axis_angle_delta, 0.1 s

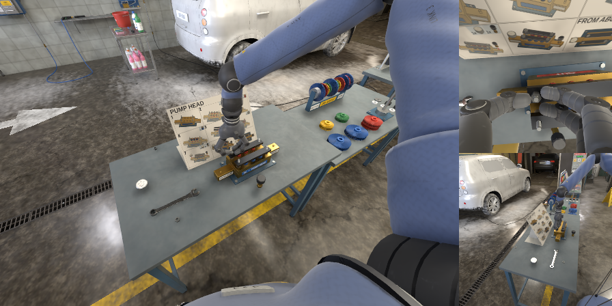R 680 -181 103, 0 0 -100, 13 -99 0, 14, tips 0 -19 159, 15 18 160, -15 18 160. Base. Head -15 46. Camera 135 -26 695, 67 -18 -72, -26 -97 0

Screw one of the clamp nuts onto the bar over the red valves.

position: -0.1 0.1 -0.1; rotation: 0.00 0.01 1.00 21.9; gripper: 0.5; thumb: 0.0 0.5 0.0; index: 0.0 -0.5 0.0; middle: 0.0 -0.5 0.0
